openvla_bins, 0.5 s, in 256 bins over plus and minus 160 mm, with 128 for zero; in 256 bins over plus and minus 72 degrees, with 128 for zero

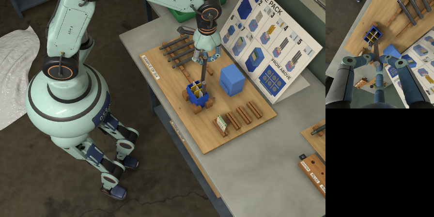R 155 -178 1266, 9 49 86, 76 -59 26, 8, tips 0 -21 146, 6 3 145, -7 3 145. Base. Camera 2067, -6 -51 -86

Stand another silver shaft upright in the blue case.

121 143 142 130 130 126 0 128 128 128 129 128 128 128 128 128 128 128 128
